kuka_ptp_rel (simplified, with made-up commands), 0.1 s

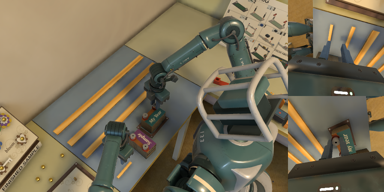R joints 146 8 -138 107 -34 55 156, 391 -54 92, 0 0 -100, -98 18 0, 22. L joints 131 60 -120 126 -71 84 -30, 352 240 85, 0 0 -100, 100 0 0, 32. Torso joints 249. Base. Camera 22 549 1055, 36 -50 -79, -79 -61 3

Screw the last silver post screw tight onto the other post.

R: PTP_REL {A1 0.08, A2 0.41, A3 0.38, A4 0.38, A5 -0.50, A6 -0.17, A7 -1.01}
R: GRIP(31.6)
